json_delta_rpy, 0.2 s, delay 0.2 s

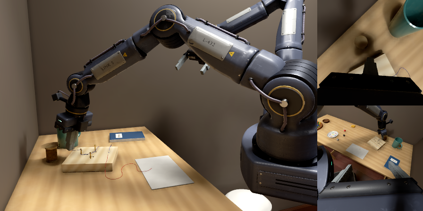R 410 -139 1101, 28 72 -64, 96 -26 13, 110. L 698 233 852, 32 -3 -95, -7 -100 0, 0. Camera 95 804 1119, 43 -89 -17, -90 -43 0

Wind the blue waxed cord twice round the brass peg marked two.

{"left": {"position": {"x": 1.0, "y": -8.8, "z": 2.6}, "rotation": {"roll": -0.9, "pitch": -6.2, "yaw": -3.2}}}
